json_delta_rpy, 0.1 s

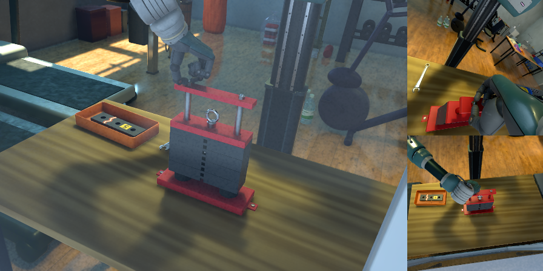R 477 -112 1076, 0 0 -100, -88 48 0, 1, tips 16 34 106, 18 58 108, 6 43 69, -10 40 61, -21 40 55. Base. Camera 1184 240 1395, -80 -35 -49, -44 90 7

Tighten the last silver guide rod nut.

{"arm": {"position": {"x": -0.2, "y": 0.5, "z": 0.2}, "rotation": {"roll": 0.0, "pitch": 0.1, "yaw": -7.5}, "grip": 0.00, "thumb": {"thumb_x": 1.0, "thumb_y": 0.4, "thumb_z": -0.1}, "middle": {"middle_x": 0.0, "middle_y": 0.0, "middle_z": -1.0}, "ring": {"ring_x": 0.0, "ring_y": 0.0, "ring_z": -1.0}, "little": {"little_x": -0.5, "little_y": -0.2, "little_z": -1.6}}}
